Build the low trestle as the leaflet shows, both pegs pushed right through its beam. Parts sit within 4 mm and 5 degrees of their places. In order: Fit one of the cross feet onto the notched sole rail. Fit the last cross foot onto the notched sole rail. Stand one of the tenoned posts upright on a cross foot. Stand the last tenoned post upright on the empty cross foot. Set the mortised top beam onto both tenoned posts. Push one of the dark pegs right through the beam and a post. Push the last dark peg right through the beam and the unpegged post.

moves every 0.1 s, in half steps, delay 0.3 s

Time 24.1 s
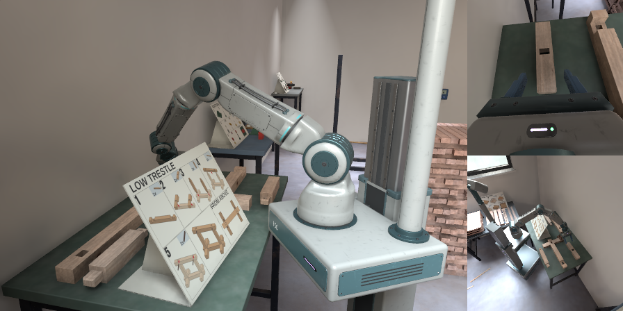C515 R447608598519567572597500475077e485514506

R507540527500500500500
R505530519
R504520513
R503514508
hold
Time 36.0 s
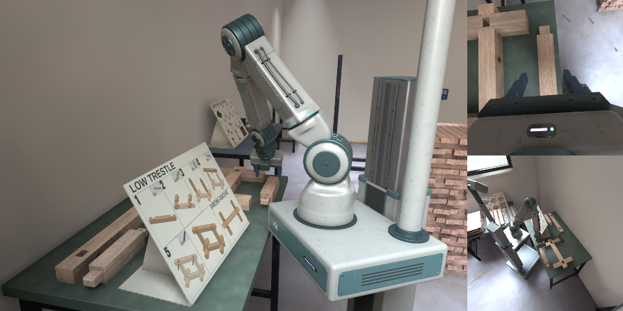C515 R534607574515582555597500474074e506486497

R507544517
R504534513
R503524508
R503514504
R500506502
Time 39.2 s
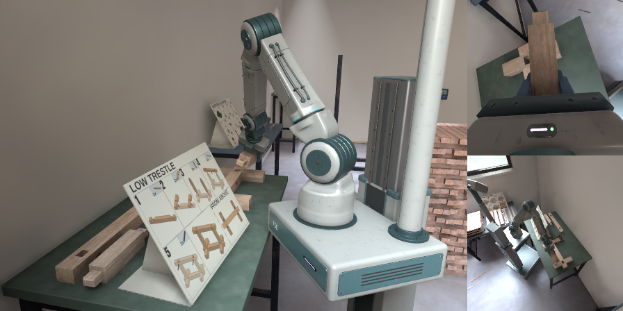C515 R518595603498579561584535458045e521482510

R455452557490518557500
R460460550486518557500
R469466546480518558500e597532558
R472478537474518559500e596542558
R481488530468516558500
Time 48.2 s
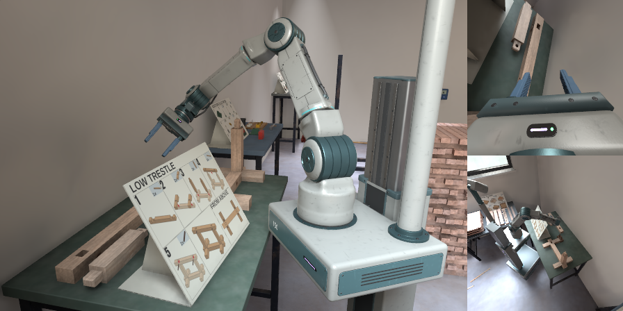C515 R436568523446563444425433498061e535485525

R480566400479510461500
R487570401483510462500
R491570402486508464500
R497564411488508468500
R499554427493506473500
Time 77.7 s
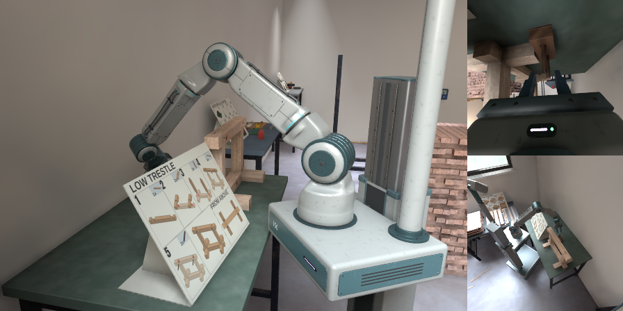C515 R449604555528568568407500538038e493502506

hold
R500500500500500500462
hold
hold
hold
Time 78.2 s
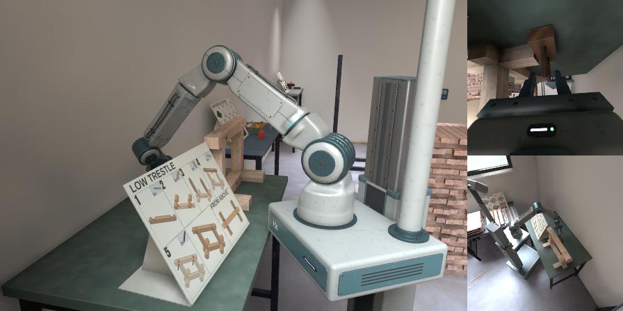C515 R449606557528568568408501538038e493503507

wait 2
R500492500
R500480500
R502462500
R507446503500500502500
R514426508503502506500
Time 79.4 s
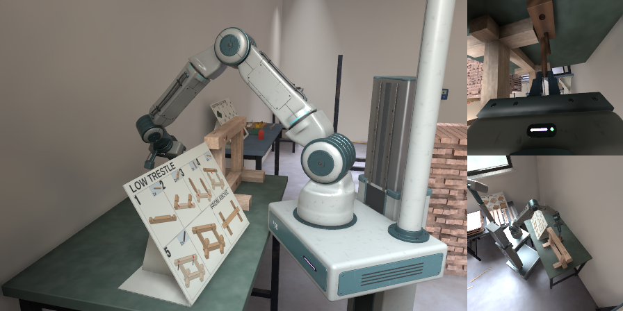C515 R453586559525568569408495539011e502492504

R565410525505506528500
R569416524506508532500
R575420523504508536500
R581426522501508540500
R587436521498510547500
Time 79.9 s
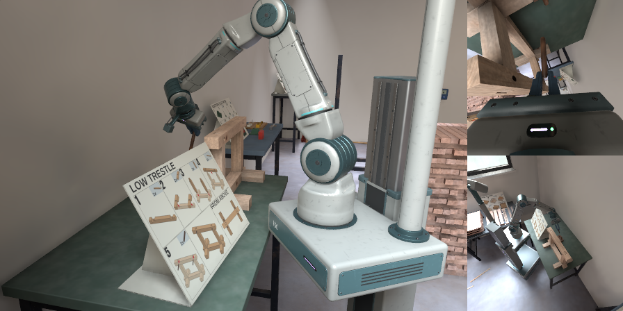C515 R469560565513569571413473542011e526474495

R589446519495512552500
R588458513491512554500
R587468509485512555500
R580482504481514554500
R569492500480514550500
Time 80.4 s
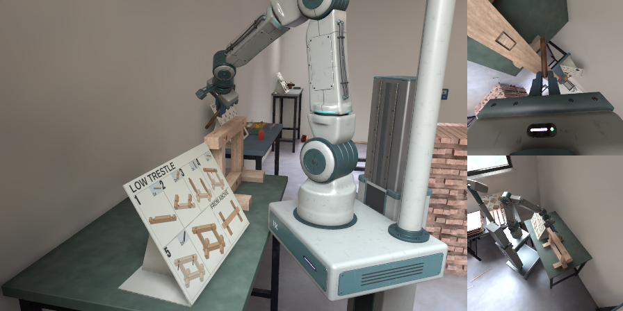C515 R492543570490570570437440550011e552464476

R560502494476514549500
R554512486470514548500
R549526477463514545500e588514515
R542538470459514544500
R534550462455516542500
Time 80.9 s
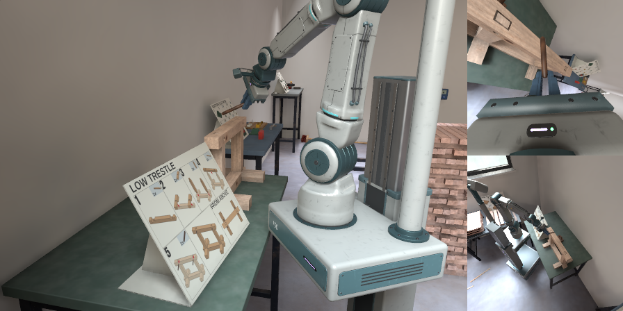C515 R511540570463571560478431569011e570464464

R524558453450518537500
R513564447449516531500
R501568445450514525500
R491564449455514520500
R483552458464510512500e507506541
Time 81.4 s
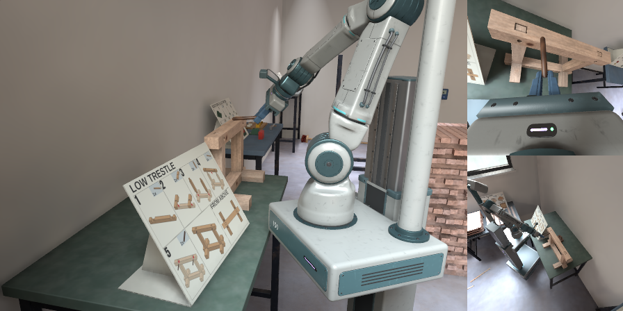C515 R520553559441572536512464592011e592469470

R481536473475506506500e500504536
R484518489486504502500e494500523
R487508498e494500511
R494502499e497500505
hold
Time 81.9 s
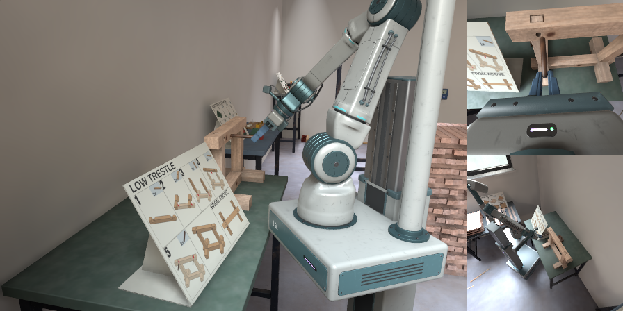C515 R516567549434573517524499597011e596471480

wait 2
R498502498
R495504497498498502500
R495506495
R495504495
hold
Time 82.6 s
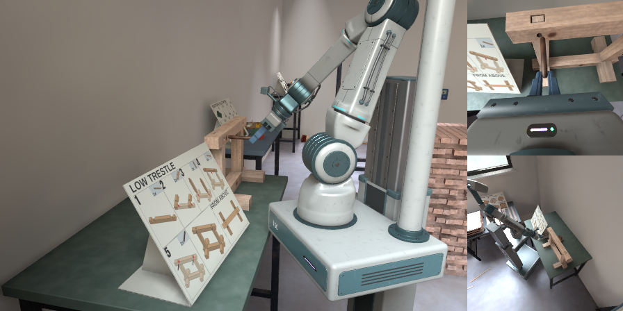C515 R515567548434573517525500597011e595471482

hold
hold
hold
R498502500498500500500
R496502501
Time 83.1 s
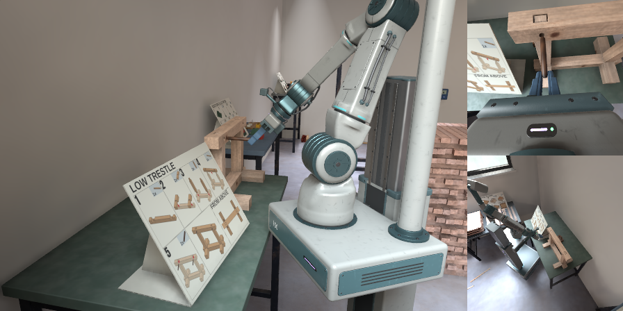C515 R514568547433573516524501597011e596472483

R494502501
R492500501
R492500501
R492500501
R492498501
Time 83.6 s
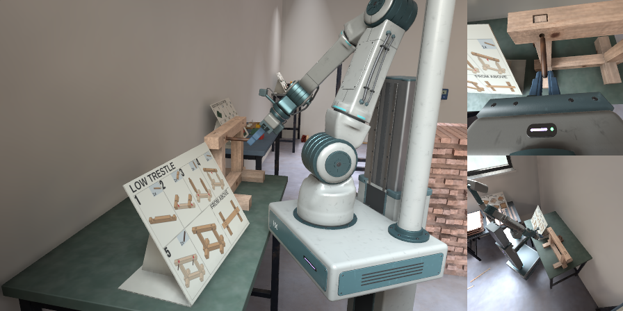C515 R513568547433573515524502597011e596471484

R490498504
R490498504
R490500502
R490500502
R489500504
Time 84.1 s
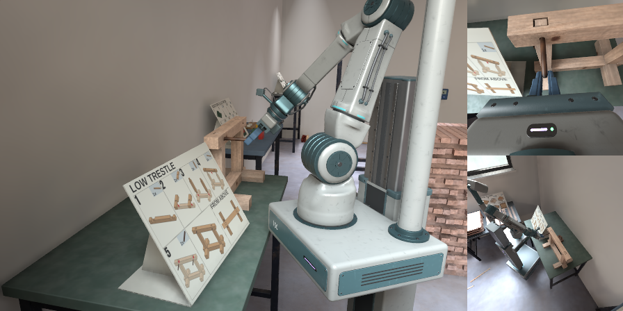C515 R511568548433573515524502597011e594471486

R489498504
R490500502
R490500502
R488500502
R488500502
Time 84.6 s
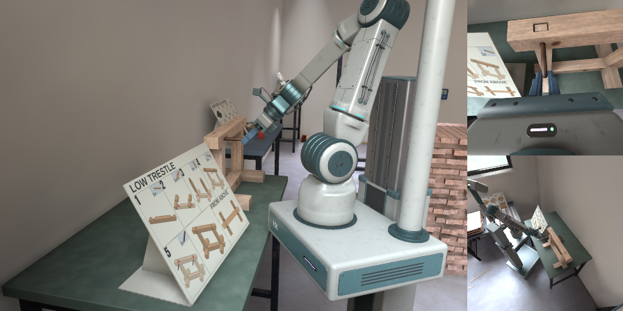C515 R508568549433573515524502597011e592471487

R490500502
R490500504
R490500504
R490500502
R490498502
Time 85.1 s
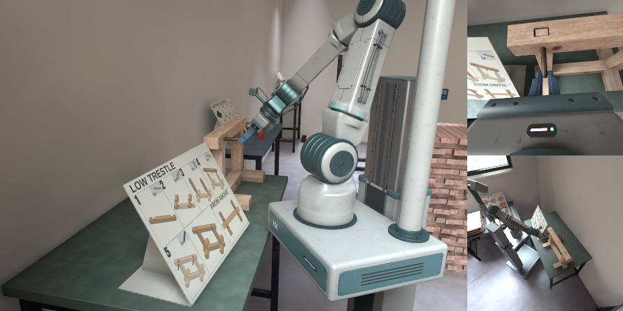C515 R505568549433573515524502597011e591471489

R488498502
R489500504
R490500504
R490500502
R488500502
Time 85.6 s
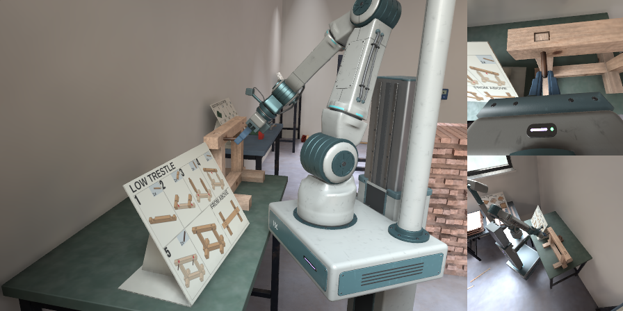C515 R502568550433573515524502597011e589471491

R488500502
R490500504
R490500502
R488498502
R488498502
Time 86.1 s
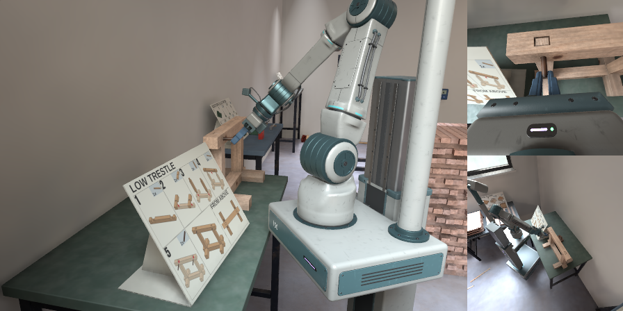C515 R499568551433573515524502597011e587470493

R490500504
R490500504
R490500502
R490500502
R494500501
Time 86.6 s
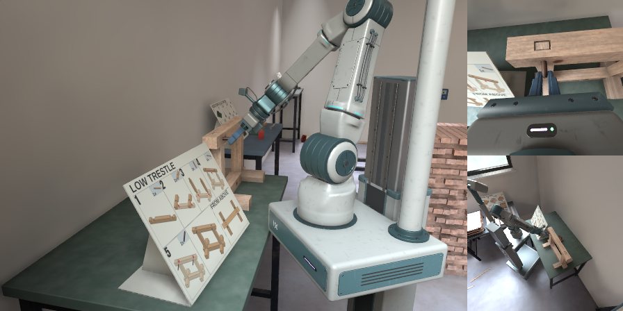C515 R497568551433573515524502597011e586470495

hold
hold
R498498500
R494498501
R492498501
R494498501
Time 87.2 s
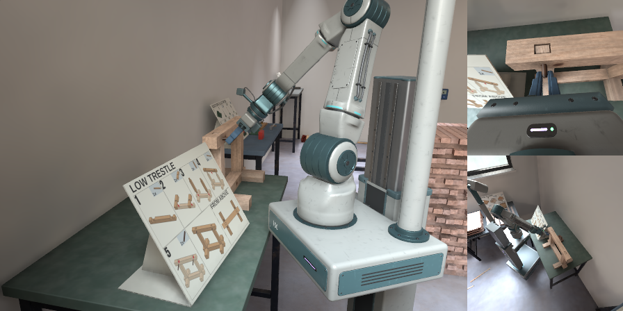C515 R495568552433573515524502597011e584470496

hold
hold
R498500500500500500519
hold
hold
hold
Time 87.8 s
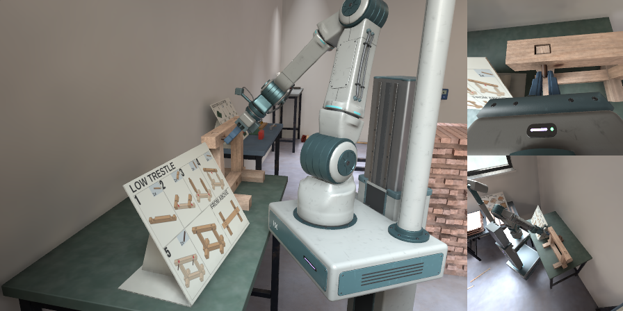C515 R494568552433573515524502597011e583470496

hold
R500500500
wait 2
R504500499
R506500499
R510500498
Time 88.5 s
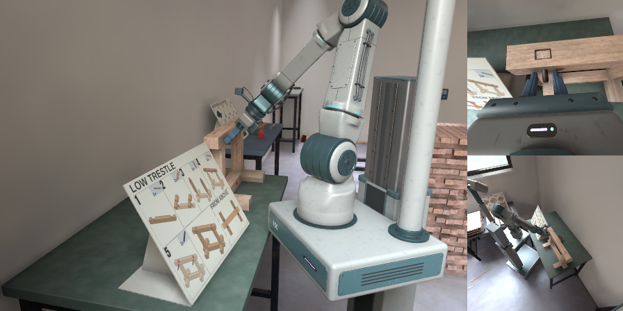C515 R494568552433573515524502597030e583470496

R510500498
R510500498
R508502499
hold
hold
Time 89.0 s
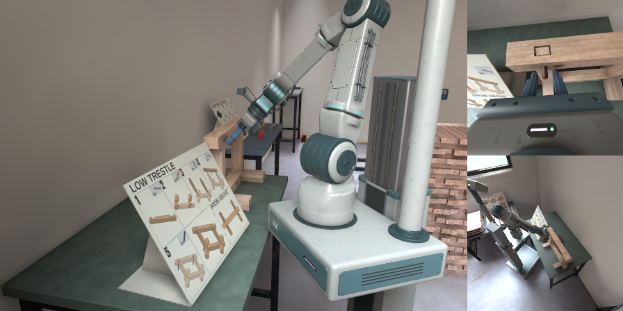C515 R496568552433573515524502597030e584470495

R500500500500500498470
hold
hold
hold
hold
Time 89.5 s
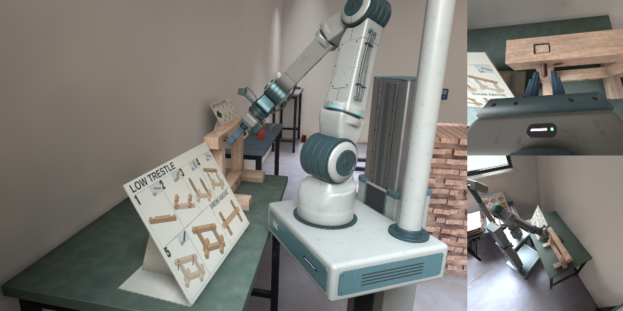C515 R496568552434574515524502597011e584470495

hold
R498500500
R494498501
R492498501
R492500503
hold
R498498500
hold
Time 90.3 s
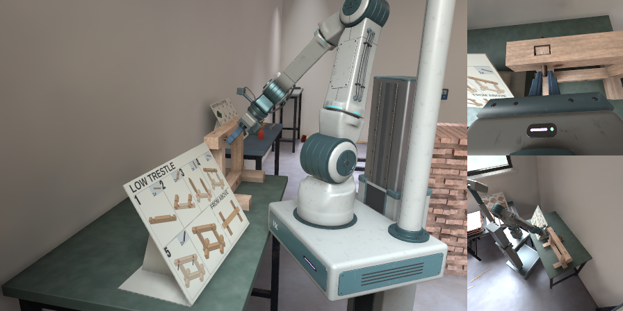C515 R495568552434574515524502597011e583470495

hold
hold
R500500500500500502519
hold
hold
